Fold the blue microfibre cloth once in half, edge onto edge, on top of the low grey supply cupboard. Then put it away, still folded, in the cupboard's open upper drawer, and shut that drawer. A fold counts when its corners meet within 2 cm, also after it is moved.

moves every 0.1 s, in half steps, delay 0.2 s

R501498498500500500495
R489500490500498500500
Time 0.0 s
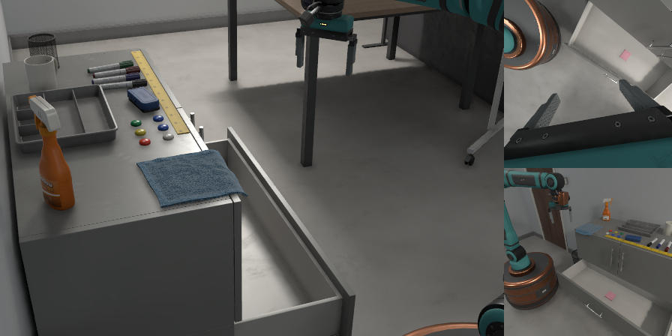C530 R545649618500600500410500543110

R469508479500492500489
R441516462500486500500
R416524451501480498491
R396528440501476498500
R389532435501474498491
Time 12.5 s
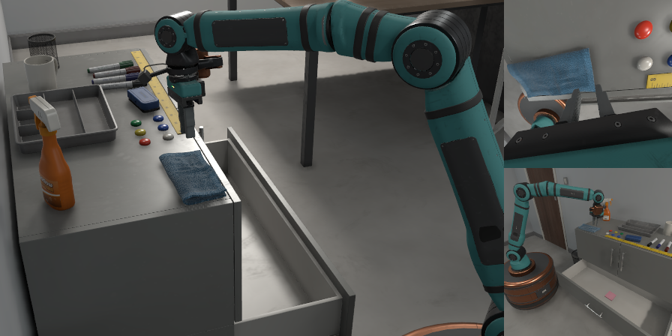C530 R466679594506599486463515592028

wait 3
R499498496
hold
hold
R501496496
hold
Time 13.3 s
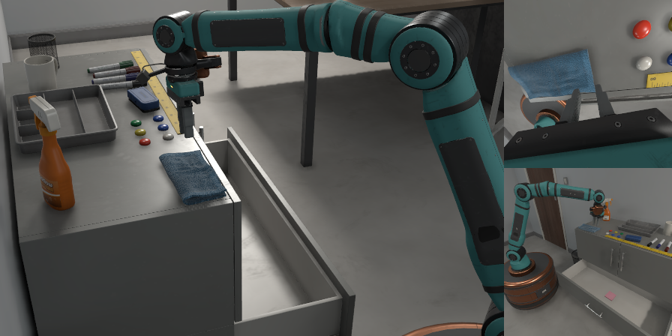C530 R465678593506599486463515592028

hold
R501512498
R503530499500502500500
R503552497
R505562498
R506556496
R503544497
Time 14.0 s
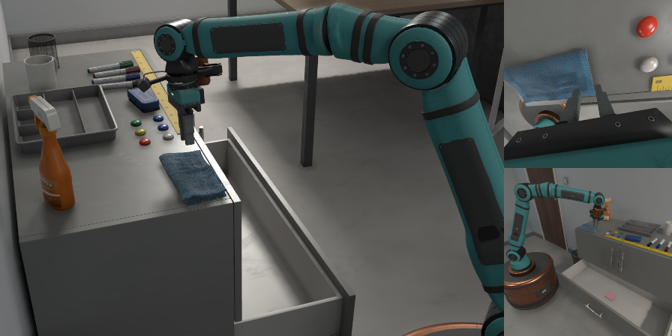C530 R466686593506599486464515592028

R503524497
hold
hold
R501498498
hold
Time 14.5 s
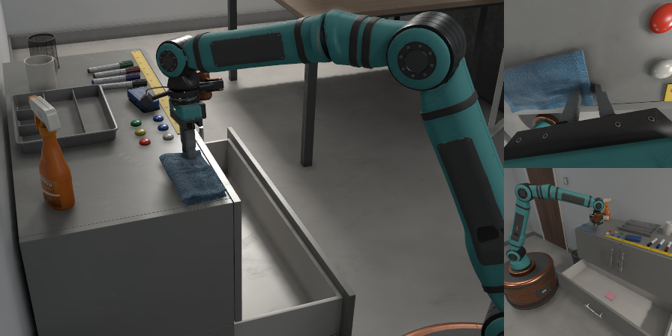C530 R466692593506599486464515592028

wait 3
R501500498
R501502498
hold
hold
R501500496
R501502496499502502488
hold
hold
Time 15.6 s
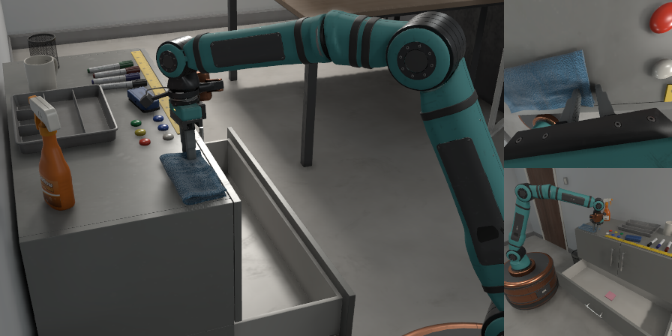C530 R466693593506599486464515592028

R501502498502500501500
R501502498503500499492
R501502496503500499492
hold
hold
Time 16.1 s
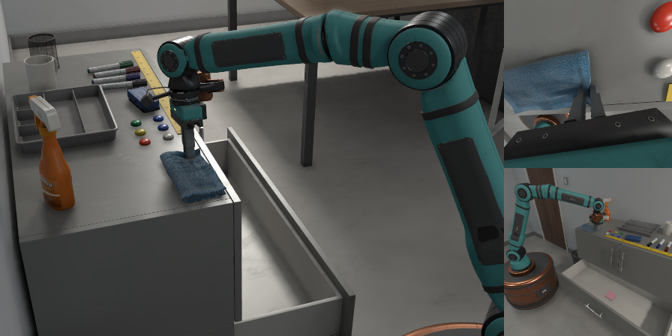C530 R466692593505599486465515592009

hold
hold
R503480492
R504460489
R505428485501498503500
R508404484
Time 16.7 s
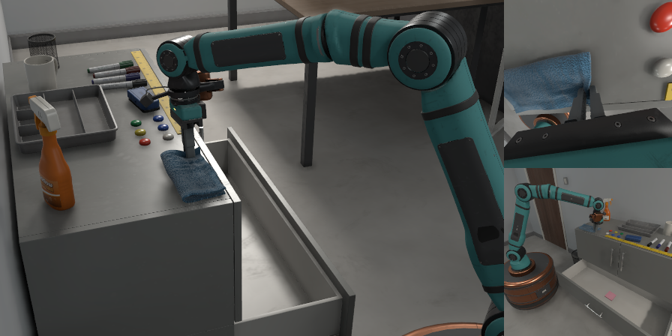C530 R466690592505599486465515592009

R507388486505498504500
R507382487508500503500
R503380492509500503500
R501376496511500504500
R500378500511500504500
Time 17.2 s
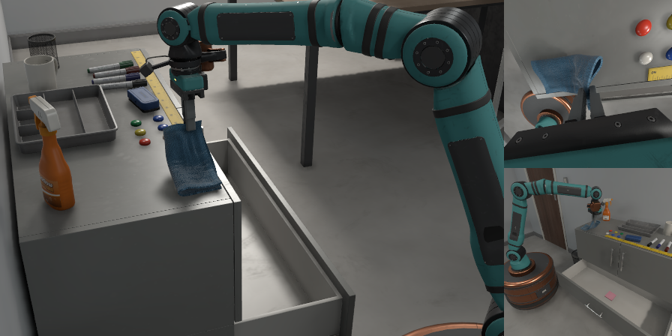C530 R468670590504599489464511593009

R500380500513500505500
R500392500511500504500
R501408498509500503500
R503442499506500502500
hold
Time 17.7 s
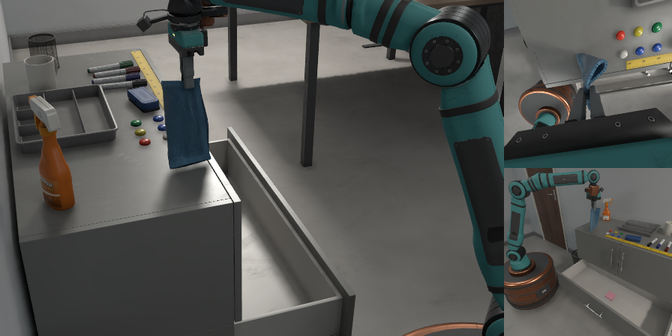C530 R467645590500600498464502593009

R501492498
hold
hold
hold
hold
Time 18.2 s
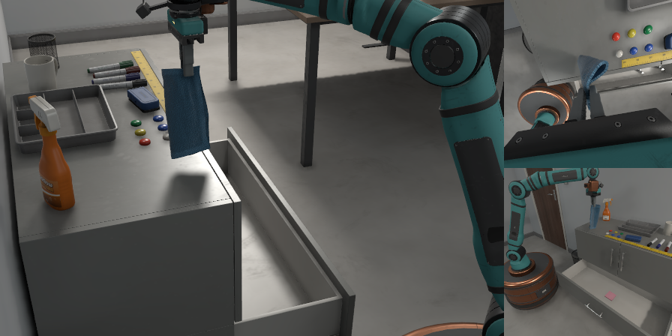C530 R467640591500600500464500593009

hold
hold
hold
hold
hold
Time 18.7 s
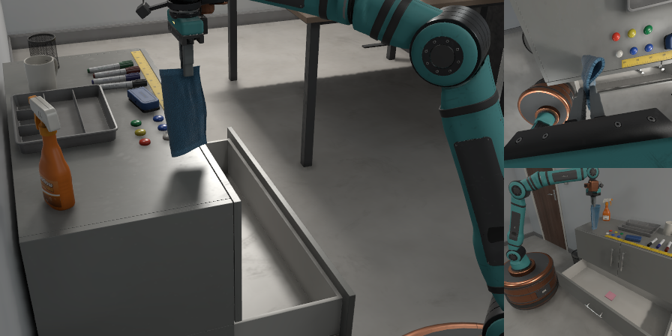C530 R467640591500600500464500593009

hold
hold
hold
hold
hold
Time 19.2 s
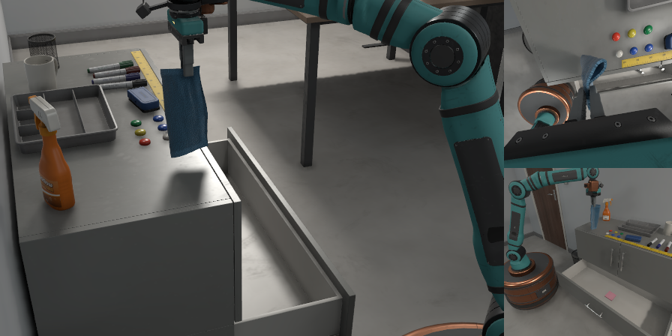C530 R467640591500600500464500593009

hold
hold
hold
hold
hold
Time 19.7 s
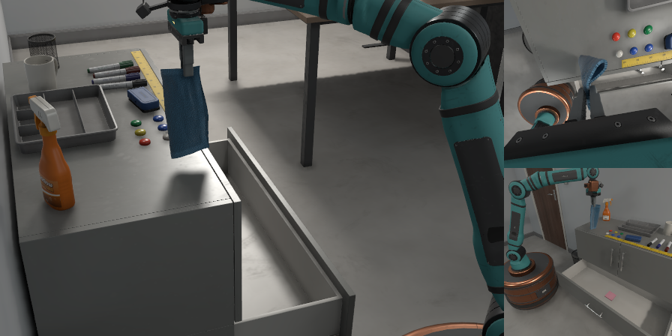C530 R467640591500600500464500593009

hold
hold
hold
hold
hold
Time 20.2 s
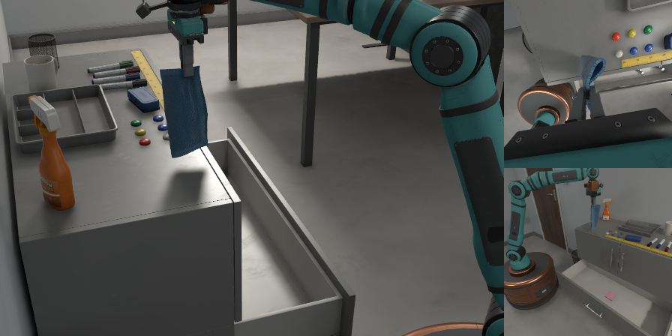C530 R467640591500600500464500593009

hold
hold
hold
hold
hold
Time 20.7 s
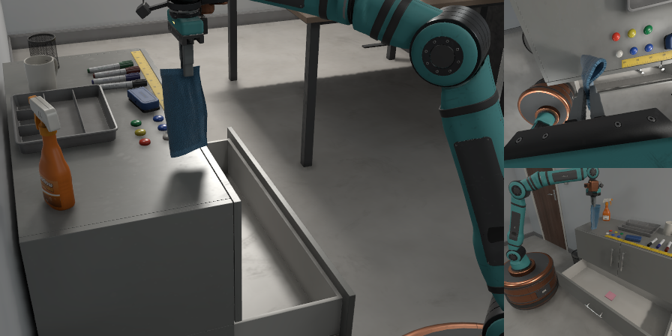C530 R467640591500600500464500593009

hold
hold
hold
hold
hold
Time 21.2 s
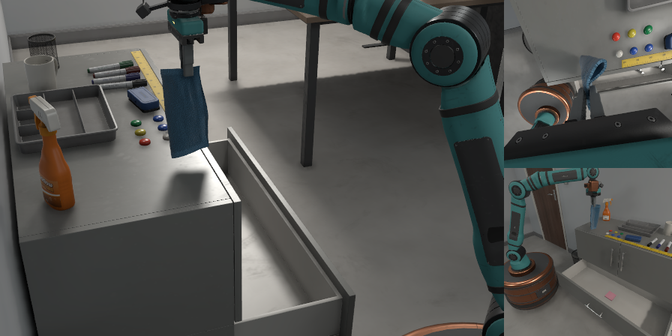C530 R467640591500600500464500593009

hold
hold
hold
R505498498
R526498499
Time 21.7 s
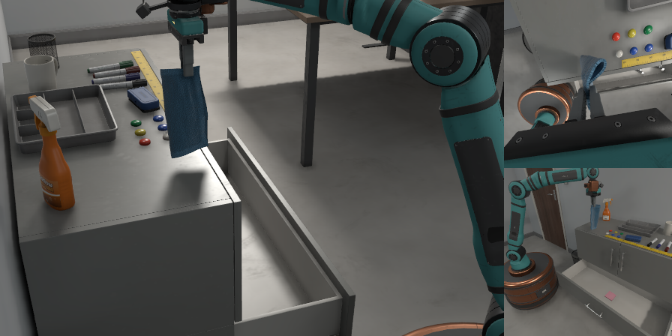C530 R467640591500600500464500593009

R552500497
R587500499502502501500
R611502499
R627506500502504501500
R634512499
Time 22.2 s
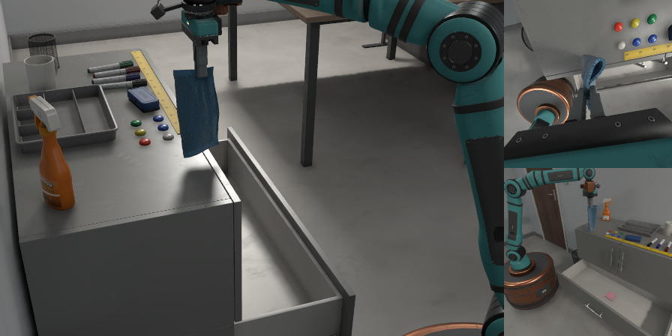C530 R480641591499600500464500593009

R630526497498504499500
R627540496
R613564493497502497500
R599584490497502497500
R574604488495502496500
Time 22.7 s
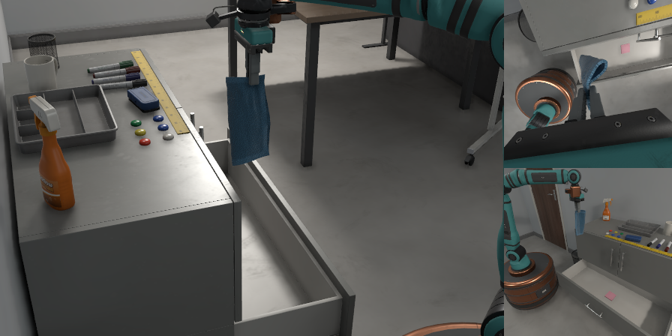C530 R505646591499600499466501594009

R554618485493502495500
R533626484493500495500
R521630484492500497500
R510630484492500497500
R508630484492500497500
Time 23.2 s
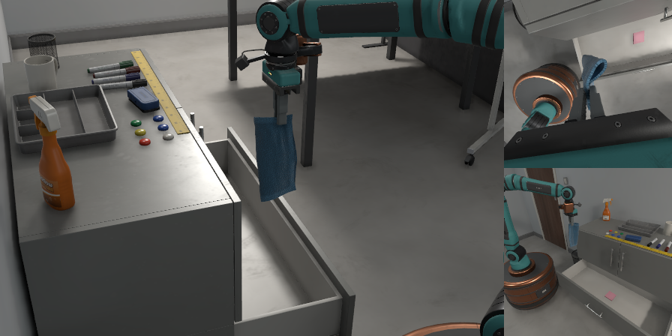C530 R519671588502600494467506594009

R506630483492500497500
R506632483492500497500
R506632483492500497500
R505632485492500497500
R506632483492500497500
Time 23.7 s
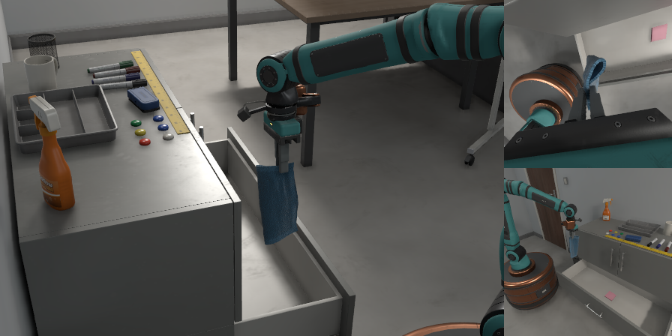C530 R520703585504599488468513594009

R506630483492500497500
R506630483492500497500
R505630485494500498500
R505632485494500498500
R505632485492500497500
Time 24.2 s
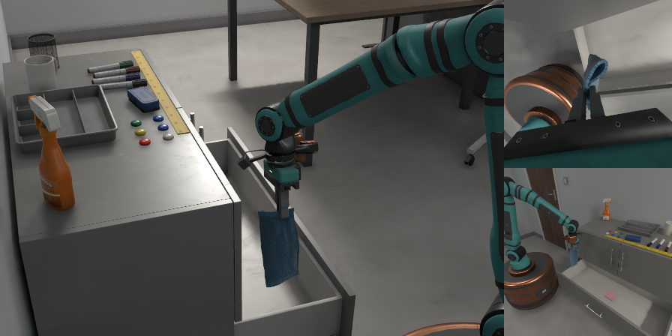C530 R522730582506598482468519593009

R505630487491500497500
R503628491489500496500
R497616508485500495500
R491602526481500493500
R482582551479500493500
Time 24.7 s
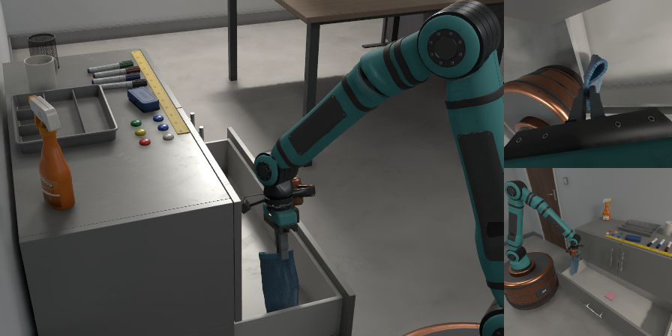C530 R522759580509596475468526591009

R476564568477500494500
R471550581479500495500
R470542589483500494500
R469542589487500495500
R469548587491500497500
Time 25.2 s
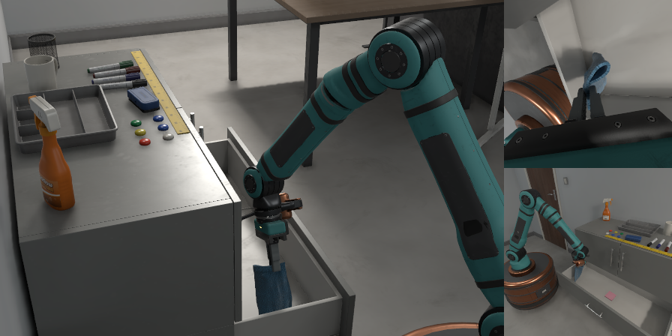C530 R517777595514590459470544585009

R471560581494500498500
R474568580
R473574575502500501500
R474576574506500502500
R475578572509500503500
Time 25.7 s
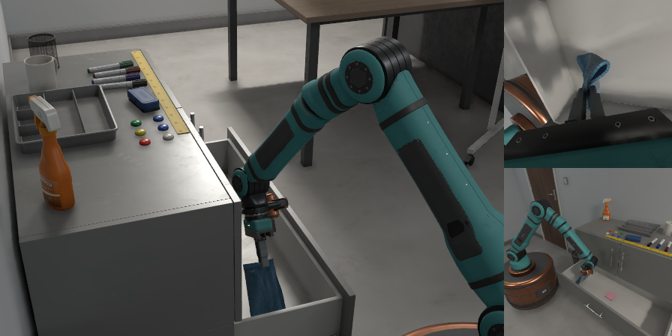C530 R511790613516587454471548583009

R474578574513500505500
R473576577517500506500
R471574581521500507500
R470570585526500509500
R470562585530500511500
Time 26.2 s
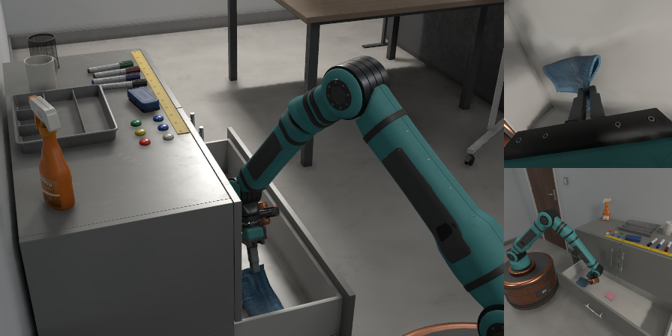C530 R505806628514591461470541586009

R474548574528502510500
R481532559525502509500
R488516534
R495504515509500503500
R499498504504500501495
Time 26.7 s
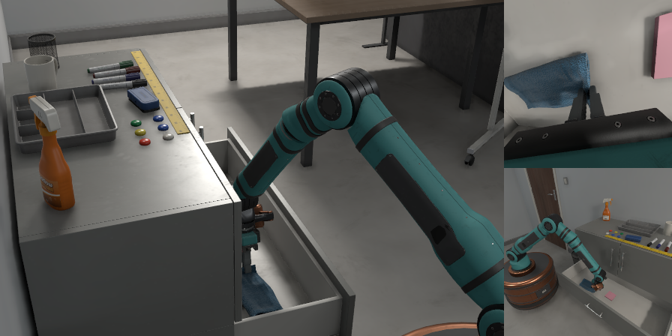C530 R500818645507598479468522592008

hold
hold
R501498498
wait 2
R501498496500500500525
R503494497
R502478501
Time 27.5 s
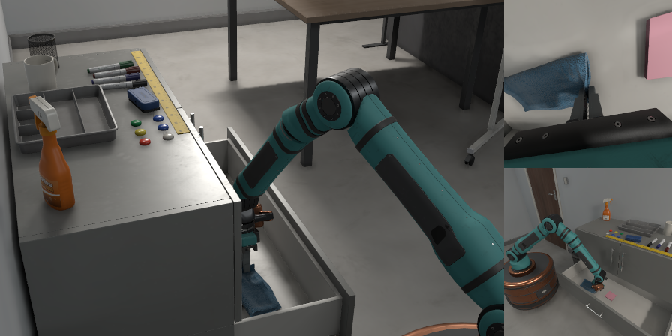C530 R499819645507598481468521593005

R500454506502500501500
R497424508506500502500
R498400506508500503500
R504386495513500505500
R509380486515500505500
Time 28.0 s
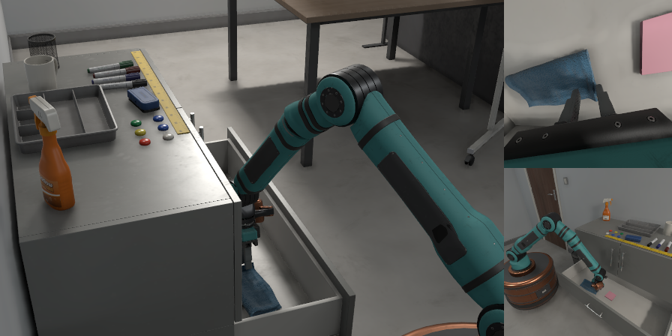C530 R499813646506598481468520593030

R522382480517500506500
R536384483515500505500
R553392487513500505500
R567398490511500504500
R575408493509500503500
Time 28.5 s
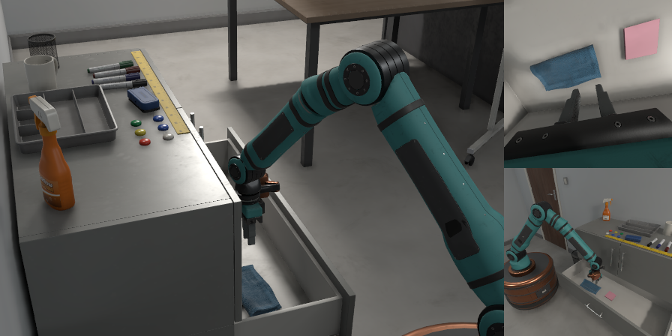C530 R502788644502600492468508594030

R574416494508500503500
R563432495
R548448496504498499500
R527470497
hold
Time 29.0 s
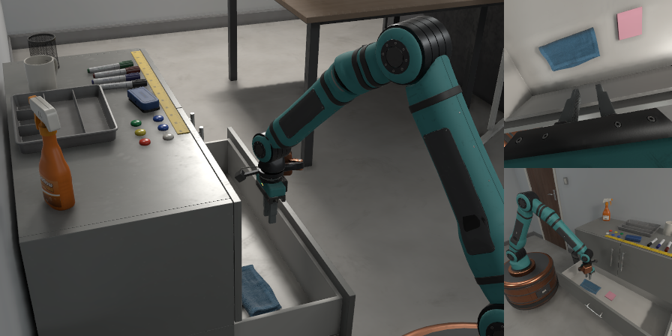C530 R517769642499600499468501595030

hold
hold
R512498502497500508497
R523498506494502517490
R542498513490502528500
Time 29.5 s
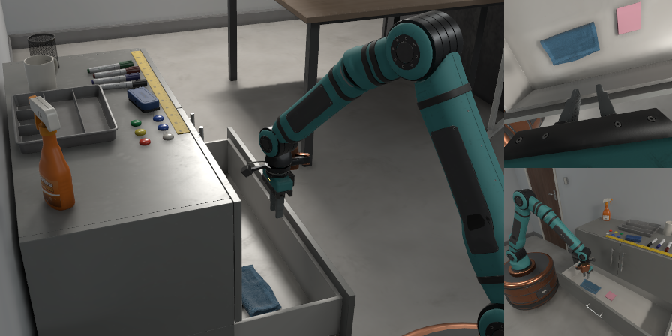C530 R521765642499600500467500594026

R551498518489500536493
R559498519487500542500
R560496521487500544495
R561496519484500545500
R560498521484500545494
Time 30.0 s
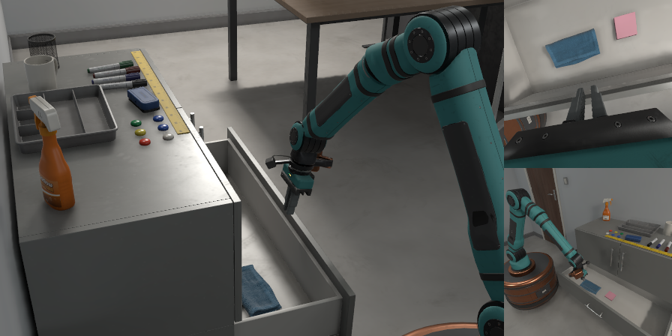C530 R530766645476597492467500595006

R558506523484500545500
R553514525487500544500
R547530529487500544500
R544544532487500544500
R538558537484500545500
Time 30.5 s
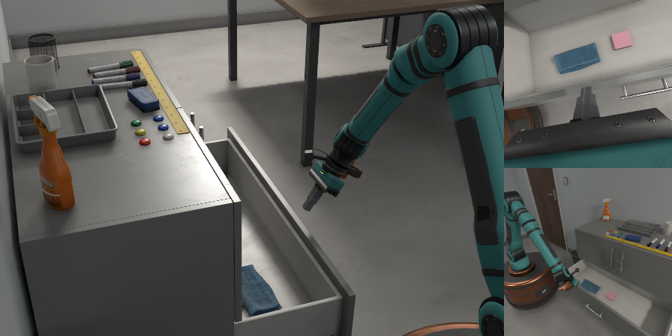C530 R544768651443580480467500595000

R531568539484500545500
R514580533485500541500
R496584522487502536500
R476572507491502525500
R467552497497502514500
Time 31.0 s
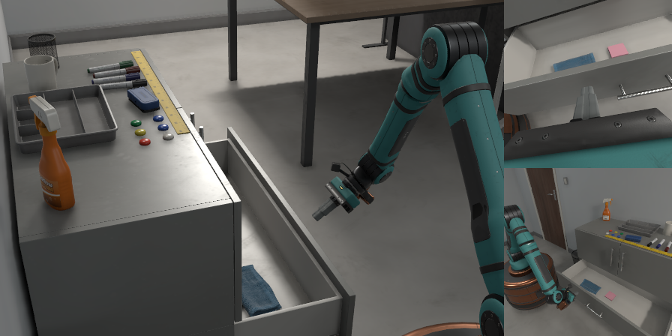C530 R549784659421555473467500595000

R474528491
hold
R497500497500500500500
hold
hold
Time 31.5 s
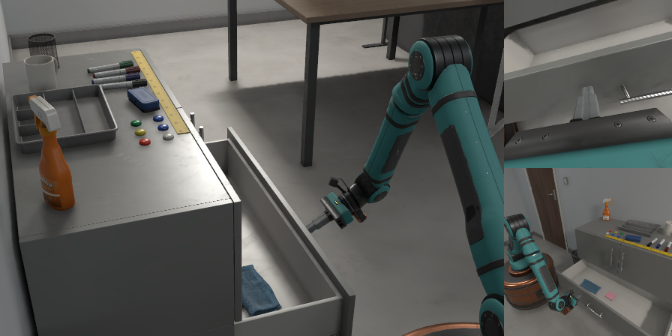C530 R545791658418550472468500595000

R501498498
hold
R495498496
R483496494
R472496490
R466496488
R465498485
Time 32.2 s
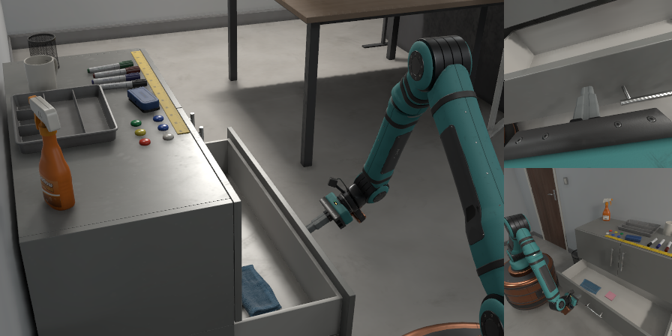C530 R543791658418550472468500595000

R465498485
R455498484
R442498479500498500500
R426498474
R411498469
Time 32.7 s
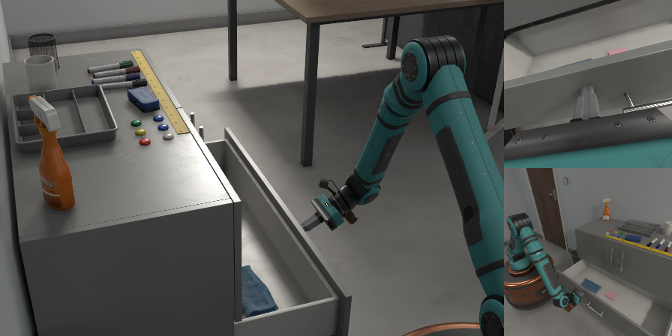C530 R535791655418550472468500595000

R402498465
R398498464
R399496462
R401496463
R401496463
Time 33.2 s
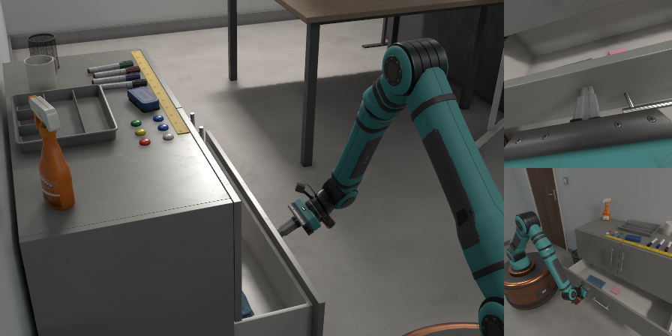C530 R518791649418550471467500594000

R400496465
R400496465
R400496465
R404496466
R410496468
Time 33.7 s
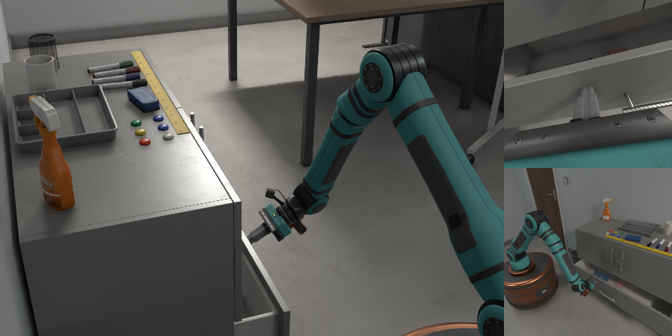C530 R494792641418550472467500594000

R423496471
R440496477
R461496484
hold
hold
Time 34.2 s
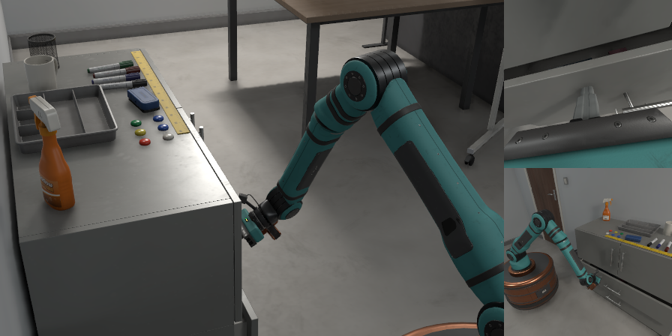C530 R477791635418550472467500594000

hold
R499496497
R495496496
R491496495
R486496493
R485496495
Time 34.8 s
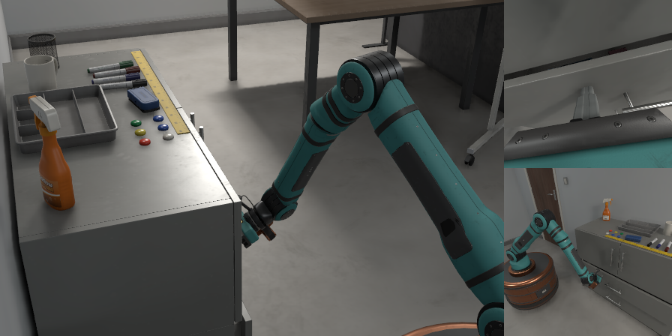C530 R475791634418550472467500595000

R485496495
R486496493
R486496493
R486496493
R487496495
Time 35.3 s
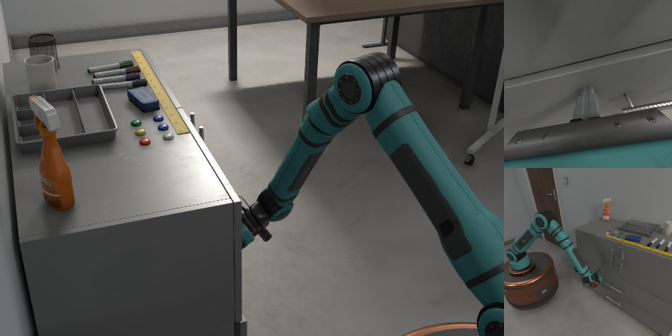C530 R471791633418550472467500594000

R489496496
R489496496
R489498494
R487498493
R484498492
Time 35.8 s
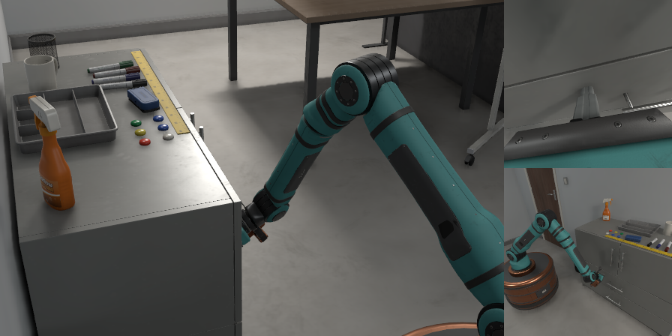C530 R469791632418550472467500594000

R479498493
R500498500
R499498497
hold
hold
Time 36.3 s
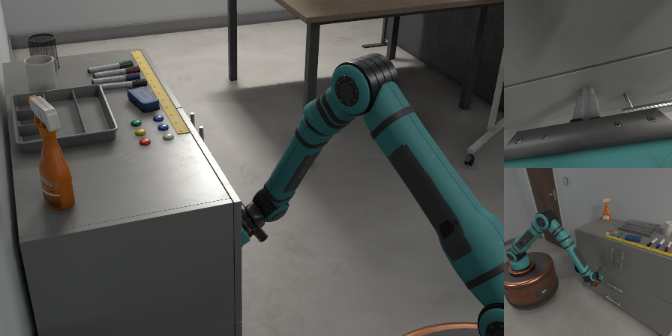C530 R469791632419550471467500594000

hold
R497498497
R501496498
R518494504
R540488512500500500540
R572476523500500500540
R595466532500500500540
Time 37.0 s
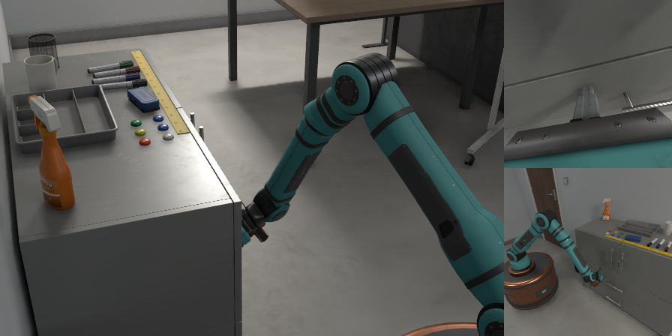C530 R470791633418550472467500594000

R604460535500500500540
R602458534500500500540
R586464528500500500540
R565472521500500500532
R536482511
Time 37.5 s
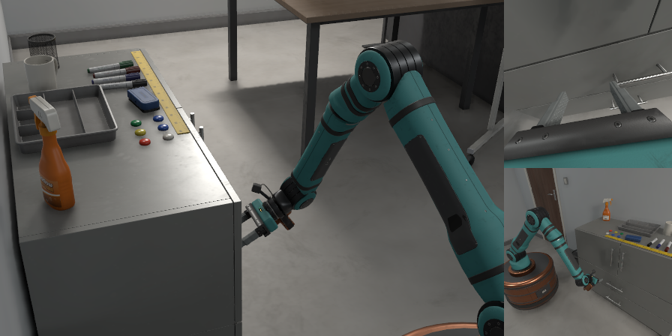C530 R492783640418550472468500595098

R518490504
hold
hold
hold
hold
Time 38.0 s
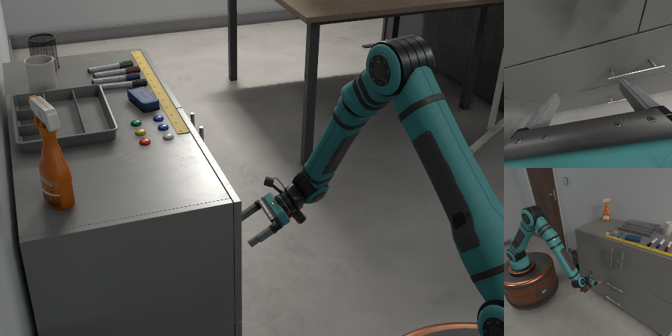C530 R497781642418550472468500595110

hold
hold
hold
hold
hold
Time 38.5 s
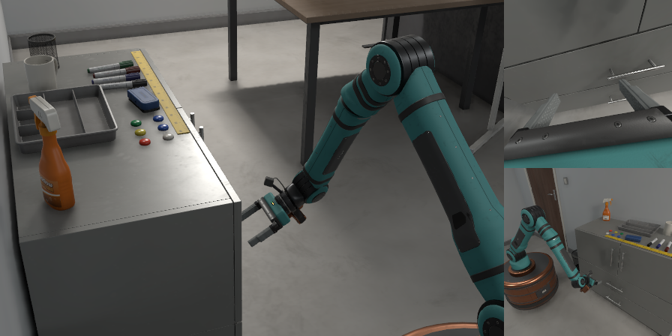C530 R497781642418550472468500595110

hold
